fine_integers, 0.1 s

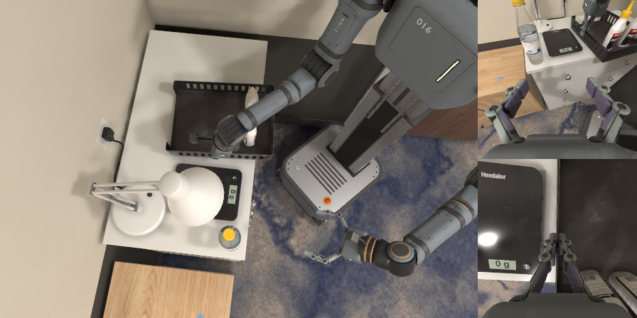R 561 -232 1000, 19 -19 -96, -66 -75 2, 3. L 504 143 1092, 44 -77 -47, -87 -50 0, 102. Camera 721 95 2077, -19 -23 -95, -78 62 0
56143,-23202,99961,28117,-10634,3683,268,50404,14255,109189,20081,-11630,12125,10177

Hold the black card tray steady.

56862,-22241,99964,28017,-11195,3733,45,50412,14227,109188,20075,-11631,12125,10177
